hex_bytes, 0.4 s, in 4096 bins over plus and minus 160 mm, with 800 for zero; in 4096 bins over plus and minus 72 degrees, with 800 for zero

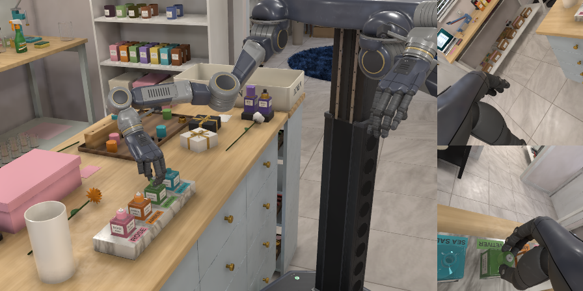R -200 631 1209, 2 100 0, 65 -1 -76, 17, tips 14 29 124, 24 61 125, 6 61 125, -10 43 56, -22 42 51. L 350 387 972, 0 100 0, 75 0 66, 96, tips 15 12 123, 21 -106 124, 4 -106 125, -13 -107 122, -28 -104 102. Base. Camera 737, -1 40 91, 100 3 0

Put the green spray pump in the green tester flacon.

8087FF80C7F67F4CA5FAC8008008008008008008008008008008008008008008007FE8057FF800800800000800800800800800800800800800800800800800800800800800800
